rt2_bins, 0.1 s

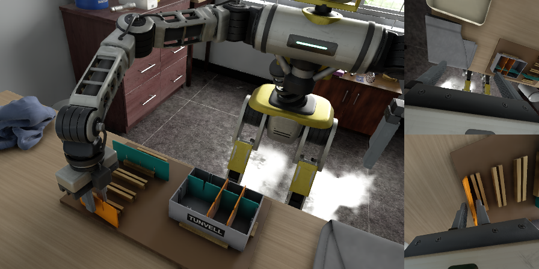R 568 -331 802, 0 1 -100, -99 14 0, 21. L 510 176 1080, 0 0 -100, 0 -100 0, 110. Base. Camera 858 -4 1311, -75 -26 -61, -39 92 9

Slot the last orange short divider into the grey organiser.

0 128 128 128 128 128 128 255 128 128 128 128 128 128 0 128 128 128
